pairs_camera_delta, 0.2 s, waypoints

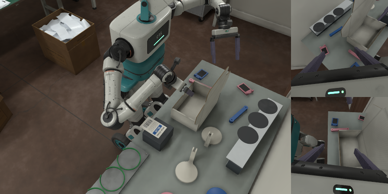R 187 -53 1309, 43 19 88, 69 56 -46, 128. L 443 -208 1387, 12 96 26, -98 16 -12, 125. Base. Camera 1141, -1 -63 -78

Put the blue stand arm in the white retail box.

L: position x=+18 y=+1 z=-46 rotation rx=+0.0 ry=+2.5 rz=+3.1 grip=-27 | base forward=+0 left=+0 turn_left=+0.0
